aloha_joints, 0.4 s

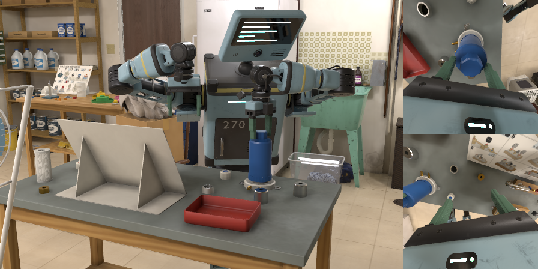R joints 144 54 -86 109 -66 108 -120, 431 -267 278, 0 0 -100, 0 -100 0, 88. L joints 133 14 -86 99 106 -95 -58, 433 4 196, 0 1 -100, -59 81 0, 66. Torso joints 397. Base. Camera 1989 -285 554, -97 5 -22, 5 100 -1
[2.326, 0.249, -1.505, 1.729, 1.853, -1.664, -1.012, 0.60, 2.510, 0.935, -1.494, 1.905, -1.154, 1.890, -2.094, 0.80, 0.397, 0.000, 0.000, 0.000]

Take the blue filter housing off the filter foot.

[2.271, 0.242, -1.450, 1.726, 1.812, -1.716, -1.781, 0.30, 2.507, 0.936, -1.496, 1.906, -1.156, 1.888, -2.095, 0.80, 0.398, 0.000, 0.000, 0.000]
